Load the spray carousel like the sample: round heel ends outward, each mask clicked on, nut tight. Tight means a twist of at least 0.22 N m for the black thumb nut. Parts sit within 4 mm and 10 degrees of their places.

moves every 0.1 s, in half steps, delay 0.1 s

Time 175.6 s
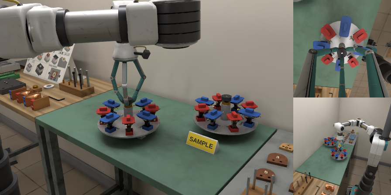C521 R481590481500600499407499464029t500479699i518511699m482510699e511514398

R498498499500654497500e501498490
R498498499500656500500
R498496499500656500500
R498496499500648500500t500516495i481487492m519485491e499498492
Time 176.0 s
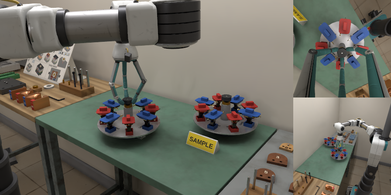C521 R481590481500600500410500543029t500480699i518511699m482511699e511513398

R497496500500610500500t500518494i479486491m521483490
Rt500520494i476484490m524482489
Rm523482489
R498496499500510500500t500514496i484489494m515486493
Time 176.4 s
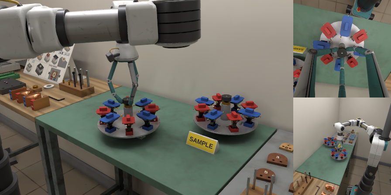C521 R481590481500600500454500589028t500480699i518510699m482510699e511513398

hold
hold
R497496500498494499500t500511497i486491495m513489495
R497496500498488499500t500504499i495497499m504496499
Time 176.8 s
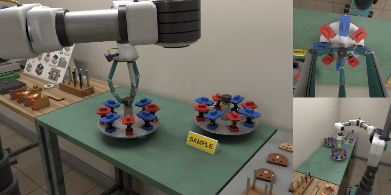C521 R481590481499600500458500591029t500480699i518511699m482510699e511513398

R497496500500474500500t500499500i501500500m499500500
R498496499500458500500t500499500i501500500m499501500
R498498499500424500500t500498500i502500500m499501500
R497498500500390500500t500498500i502500500m499501500e500500497
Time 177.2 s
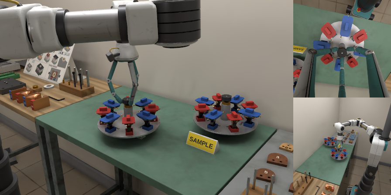C521 R481589481500600500449500586033t500478699i519513700m480511699e511513398

R497498500500364500500t500497500i503501500m498502500
R496498502500352500500m498502500
R496498499500348500500t500498500m498501500
R497498500500346500500e501504493
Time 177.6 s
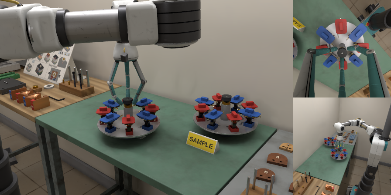C521 R481589481500600500408500539038t500475699i523513700m478513700e511513398

R496498499502346501500m499500500
R497498500502344501500t500499501
R496498502500344500500e501500493
R497498500500344500500t500499500
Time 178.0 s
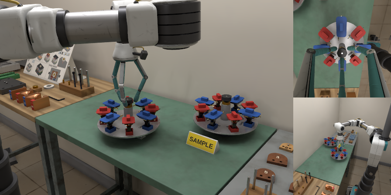C521 R481589481500600500409500459041t500473699i523514700m477513700e511514398

R496498502500346500500
R496498499500346500500
R497498500500346500500e500500494
R497498500500346500500
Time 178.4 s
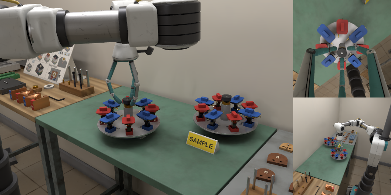C521 R481590481500600499468499405041t500472699i523514700m477513700e511514398

R497496500502344501500
R497498500502344501500
R497498500502344501500
R497498500500346500500e501500490
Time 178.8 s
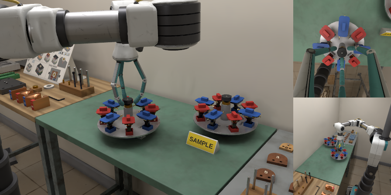C521 R481589481500600500548500412041t500472699i523514700m477513700e511515398

R497498500500346500500
R497498500500346500500
R497498500500346500500
R497498500500346500500e500500494
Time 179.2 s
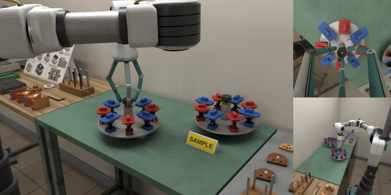C521 R481590481500600500597500476041t500472699i523514700m477513700e511515398

R497498500500344500500
R497498500500344500500
R497496500500344500500
R497498500500346500500
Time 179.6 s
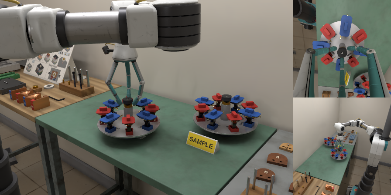C521 R481590481500600500584500555041t500472699i523514700m477513700e511515398

R497498500500346500500e500502494
R497498500499354502500
R497498500499390502500
hold
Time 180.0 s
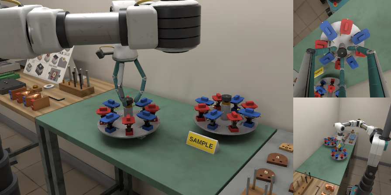C521 R481589481500600500518500598041t500472699i523514700m477513700e511515398

hold
R497498500500490500500
hold
hold
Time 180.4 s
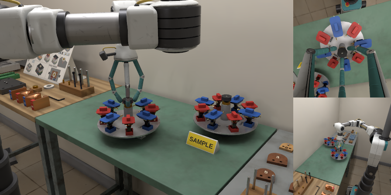C521 R481590481500600500490500599041t500472699i523514700m477513700e511516398

hold
R497496500500506500500t500502500i497498500m503499500
R497496500500514500500t500505500i495497500m504497500
R497498500501526498500i495497500m504497500
R496498499501542498500t500505500i495497500m504497500
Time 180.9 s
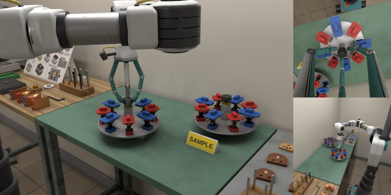C521 R481589481499600500491500600036t500475699i520512700m479512700e511516398

R496498499500576500500t500501500i499499499m505498500
R497498500500610500500t500504499i493497498m506497498e500498494
R497498500498636499500t500511496i483493494m515490494
R497498500498648499500t500514495i479490492m518487492
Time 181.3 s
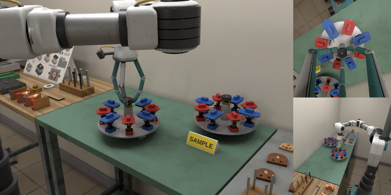C521 R480589481500600500525500597031t500478699i520509700m482512700e511516398

R497498500498652499500t500513496m517488493
R498498499500654500500e498496493
R498498499500654500500
R498496499500656500500t500513496i478492493m518487493
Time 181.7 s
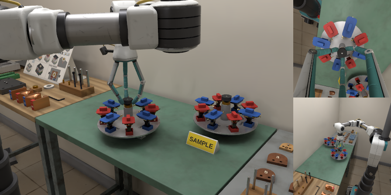C521 R480590481500600500586500551028t500480698i519508699m483512699e511516398

R498498499498656499500t500515495i475490491m520485491
R498498499498656499500t500517494i472489489m523484490e500498497
R496498499498656499500t500518494i471489489m524483490
R496496499500656497500
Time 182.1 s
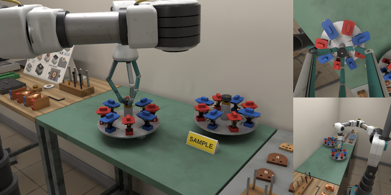C521 R481590481500600500596500471028t500480698i519507699m483512699e511515398

R496496499500654497500
R496496499498654499500e501498493
R496496499500654500500
R496496499500656500500
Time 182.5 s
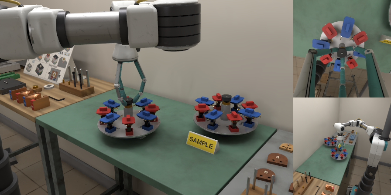C521 R481590481500600500544499410028t500480698i519507699m483512699e511515398

R496498499500656500500e498494496
R496498499498656499500
R496496499498654499500i471491489
R496496499498654499500t500515496i475493492m520485492
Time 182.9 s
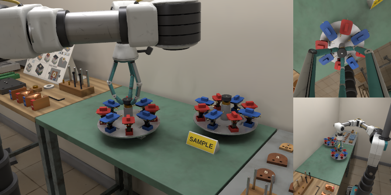C521 R481590481500600500463500407028t500480698i519507699m483512699e511514398

R497496500498656499500t500516495i473493491m521484491
R497498500498656499500t500518494i470492489m523482489
R497498500500656500500m523480489e498494496
R496498499501652498500i468496489m521478489
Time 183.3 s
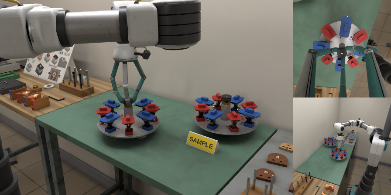C521 R481590481500600499407499463028t500480698i520505699m485514699e511514398

R496496499501626498500i467498489m518475490
R496496499498596499500i465502489m515472490
R497498500500470500500i464504489m514470490
R497498500500442500500i464506489m513468490
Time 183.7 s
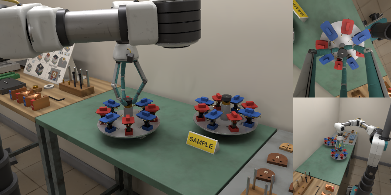C521 R481590481500600500405500532028t500480698i521501699m489518698e511513398

hold
hold
hold
R498496506t500509497i483498495m513487495
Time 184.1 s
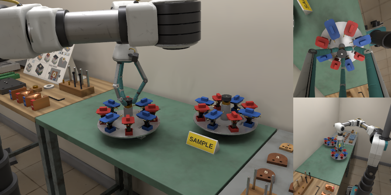C521 R481590480500600500400500508027t500480698i517506699m482514699e511514398

R498494506t500501500i499499500m502499500
Rt500499500i501500500m500501500
R497490503t500499500i501501500m499500500
R497482503t500498500i500502500m498500500
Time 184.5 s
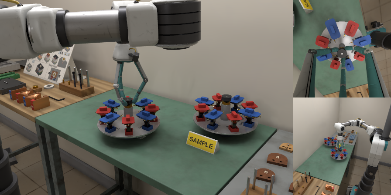C521 R481590480500600500400500506031t500479698i520505699m483516700e511514398

R496472502t500498500i500502500m497501500
R496460505t500491501i507508500m492503500
R493446508t500485501i513513499m488504500
R489424519t500484501i515513500m486504500
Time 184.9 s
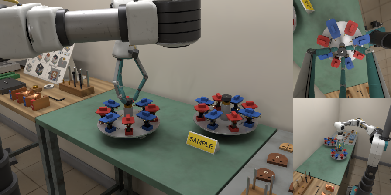C521 R481587481500600500400500507039t500475698i523509700m478517700e511513398

R481406531t500491500i508507500e497454531
R479404537t500496500i502502500
R480416536
R485444524
